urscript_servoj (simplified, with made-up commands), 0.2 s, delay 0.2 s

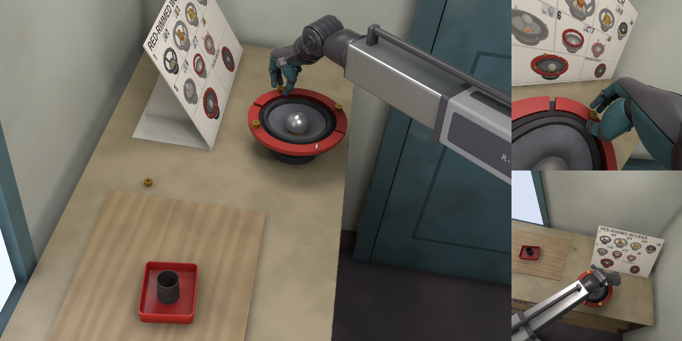R joints 30 84 212 -8 -48 13, 743 -399 115, -1 0 -100, 77 -63 -1, 22, tips 14 29 122, 24 66 123, 6 67 123, -8 30 76, -18 32 68. Torso joints 703. Base. Camera 383 818 1059, 23 -68 -70, -92 -37 7
servoj([0.5156, 1.4737, 0.212, -0.1422, -0.8461, 0.2267])
rq_move(194)
set_thumb([0.014, 0.029, 0.122])
set_index([0.024, 0.066, 0.123])
set_middle([0.006, 0.067, 0.123])
set_ring([-0.008, 0.030, 0.076])
set_little([-0.018, 0.032, 0.068])
set_torso([0.703])
set_base([0.000, 0.000, 0.0000])

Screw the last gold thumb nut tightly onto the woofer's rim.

servoj([0.5072, 1.5035, 0.211, -0.1380, -0.8750, 0.2209])
rq_move(187)
set_thumb([0.015, 0.027, 0.122])
set_index([0.024, 0.068, 0.123])
set_middle([0.006, 0.068, 0.123])
set_ring([-0.008, 0.031, 0.078])
set_little([-0.018, 0.032, 0.071])
